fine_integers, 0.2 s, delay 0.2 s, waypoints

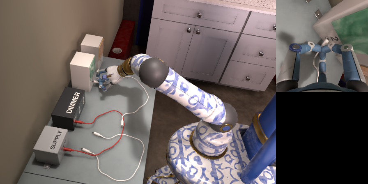R 551 -319 33, 70 -17 -70, 12 -93 35, 1, tips 0 -10 133, 5 3 130, -8 6 133. Base. Camera 450 620 904, -7 -71 -70, -99 0 11
55086,-31924,3329,26321,3579,10449,119,0,-987,13258,492,279,12986,-810,628,13304,0,0,0

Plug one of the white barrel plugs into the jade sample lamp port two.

56090,-32035,3158,26309,3581,10463,0,0,-89,12651,-202,-116,12481,288,-168,12397,80,-14,0
